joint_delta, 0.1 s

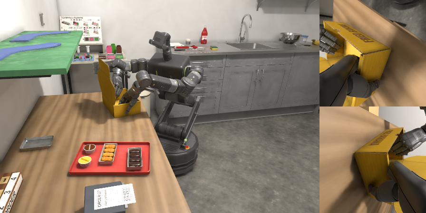R joints 107 54 -69 123 62 -76 -9, 579 -188 31, 52 -37 -77, 46 88 -11, 4, tips 18 52 120, 20 72 125, 4 70 125, -13 67 121, -27 87 110. L joints 111 9 -62 47 94 -87 -116, 724 13 26, 59 -20 -78, 69 63 36, 3, tips 21 -44 123, 22 -65 125, 4 -60 125, -12 -55 121, -27 -58 109. Torso joints 74. Base. Camera 1689 670 595, -82 -38 -42, -43 90 2

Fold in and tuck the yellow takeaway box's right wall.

R507466477560433412613497t500511495i501489498m500496499r500498500l500503499 L508476505447512468420497t499479489i500509498m500504498r500500500l500500500 B500500500
